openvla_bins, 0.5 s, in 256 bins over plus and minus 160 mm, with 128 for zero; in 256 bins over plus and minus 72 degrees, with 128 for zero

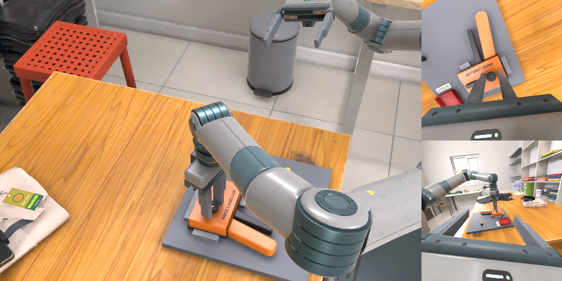R 212 -260 1337, -40 72 -56, -87 -10 48, 128. L 4 146 1153, 1 69 72, -58 59 -56, 36. Camera 1006, -2 -69 -72

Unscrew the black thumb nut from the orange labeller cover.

128 128 128 128 128 128 255 128 128 128 128 128 128 31
